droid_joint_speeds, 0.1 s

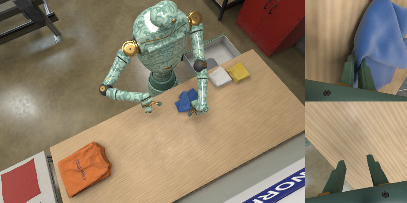R joints 58 61 -60 120 112 -117 24, 395 -288 963, 1 0 -100, 93 -36 1, 41. L joints 70 -11 -71 19 107 -113 -24, 502 37 837, -36 0 -93, -93 -1 36, 9. Torso joints 368. Base. Camera 828 -343 2189, -36 8 -93, 43 90 -9

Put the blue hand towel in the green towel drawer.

[-0.01, 0.01, 0.01, 0.00, 0.00, 0.01, -0.01, 0.63, -0.02, 0.05, 0.00, 0.15, 0.02, -0.05, 0.11, 0.78, 0.000, 0.000, 0.000, 0.00]
